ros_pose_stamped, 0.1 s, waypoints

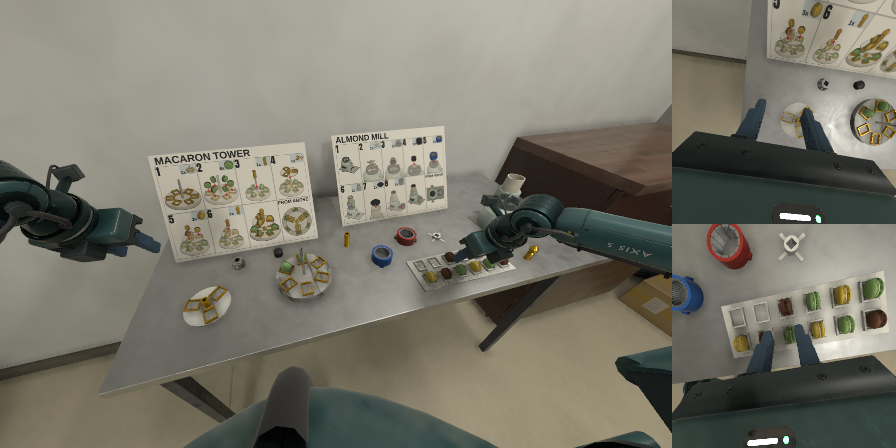R 447 -407 73, 39 3 -92, 11 -99 1, 30. L 478 315 193, 47 0 -88, 0 -100 0, 49. Base. Camera 113 -14 504, 76 -13 -63, -17 -99 0
right_pose: {position: {x: 0.4467, y: -0.4070, z: 0.0728}, orientation: {x: -0.978, y: -0.057, z: -0.201, w: 0.006}}
right_gripper: {position: 0.0299}
left_pose: {position: {x: 0.4777, y: 0.3148, z: 0.1927}, orientation: {x: 0.971, y: 0.000, z: 0.241, w: 0.001}}
left_gripper: {position: 0.0492}
base: {forward: 0.0000, left: 0.0000, turn_left: 0.000}

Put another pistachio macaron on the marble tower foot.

right_pose: {position: {x: 0.4444, y: -0.4147, z: 0.0728}, orientation: {x: -0.978, y: -0.054, z: -0.201, w: 0.006}}
left_pose: {position: {x: 0.4784, y: 0.3145, z: 0.1925}, orientation: {x: 0.971, y: -0.004, z: 0.240, w: 0.002}}
base: {forward: -0.0003, left: -0.0004, turn_left: 0.000}
